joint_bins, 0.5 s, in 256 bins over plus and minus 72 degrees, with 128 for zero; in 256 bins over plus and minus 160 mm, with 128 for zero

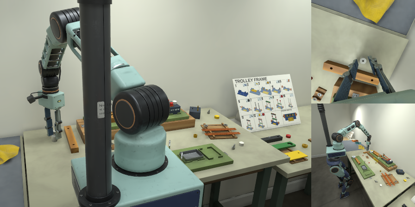R joints -22 57 -12 73 13 51 65, 620 151 40, 0 0 -100, 85 53 0, 40. Torso joints 375. Base. Camera -619 267 627, 85 -40 -35, -41 -91 4

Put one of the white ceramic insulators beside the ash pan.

128 130 128 128 128 126 128 74 128 128 128 128
